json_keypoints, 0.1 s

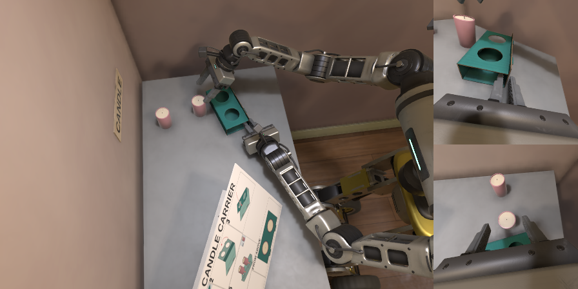R 583 -370 118, 58 17 -79, 28 -96 1, 68. L 437 -294 16, 34 -86 -37, -93 -38 2, 13. Base. Camera 520 299 994, 3 -47 -88, -100 3 -5
{"right": {"points": [512.7, -390.4, 213.2, 570.2, -327.9, 117.7, 595.2, -412.5, 118.1]}, "left": {"points": [395.9, -190.2, 60.6, 422.0, -300.1, 16.6, 452.3, -287.8, 16.1]}, "base": [0.0, 0.0, 0.000]}

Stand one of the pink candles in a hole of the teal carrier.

{"right": {"points": [512.6, -390.4, 213.2, 570.1, -328.0, 117.6, 595.1, -412.5, 118.1]}, "left": {"points": [389.2, -172.2, 68.6, 415.2, -282.0, 24.7, 445.5, -269.8, 24.1]}, "base": [0.1, -0.1, 0.000]}
